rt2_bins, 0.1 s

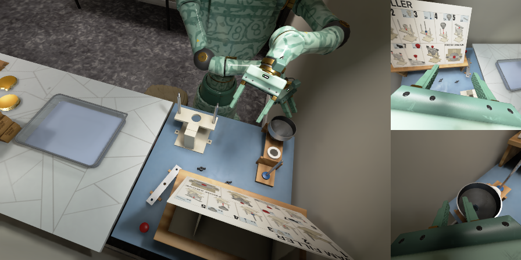R 495 235 205, 56 52 -65, 69 -73 1, 32. L 661 -42 417, 63 -43 -65, -57 -82 -1, 78. Base. Camera 1012 -210 875, -52 4 -85, -1 100 5

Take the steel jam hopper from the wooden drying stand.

0 131 130 118 128 128 128 180 128 128 128 128 128 128 74 128 128 128
